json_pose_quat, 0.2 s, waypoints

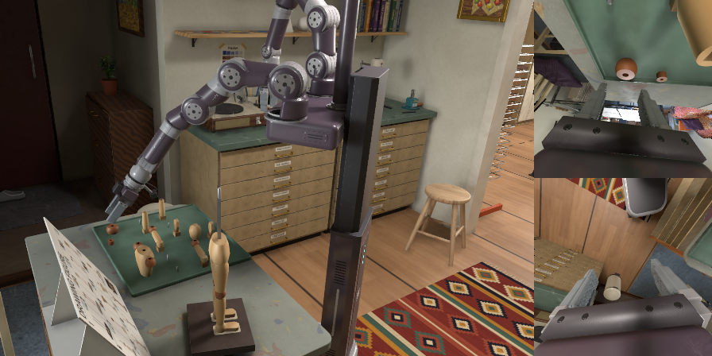R 306 -277 359, 0 0 -100, 0 100 0, 94. L 607 374 74, 43 43 -79, -70 72 1, 56. Base. Camera -376 1427 799, 34 -86 -39, -92 -38 4
{"right": {"position": [0.306, -0.277, 0.359], "rotation": [0.001, 0.000, 1.000, 0.001], "gripper": 0.094}, "left": {"position": [0.607, 0.374, 0.074], "rotation": [0.295, -0.355, 0.878, 0.125], "gripper": 0.056}, "base": [0.000, 0.000, 0.000]}

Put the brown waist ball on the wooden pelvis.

{"right": {"position": [0.306, -0.277, 0.358]}, "left": {"position": [0.609, 0.373, 0.072], "rotation": [0.298, -0.355, 0.877, 0.124]}}
